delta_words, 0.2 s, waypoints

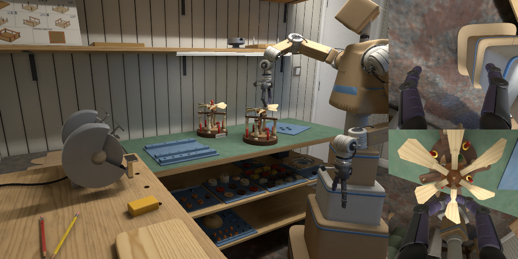R 442 243 1585, 5 100 -3, 70 -1 72, 6, tips 0 -11 145, 0 11 146. L 616 559 1019, 0 100 0, 23 0 97, 126, tips 0 75 146, 0 -74 147. Base. Camera 1263, 0 24 97, 100 1 0

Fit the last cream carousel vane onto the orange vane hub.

R right 1 down 5 near 1 ccw 1 tipright 1 close 6t500519490i500471484 L tipaway 0 B500500500
